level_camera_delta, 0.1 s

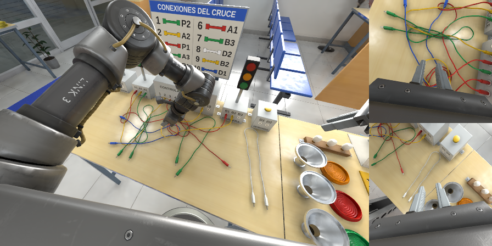R 432 320 251, -25 91 34, 81 0 59, 26. L -94 509 416, -52 83 17, 30 0 95, 25. Base. Camera 617, 0 78 62, 100 0 0

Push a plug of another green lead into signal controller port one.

R500499500 L512503473499456500500 B500500500
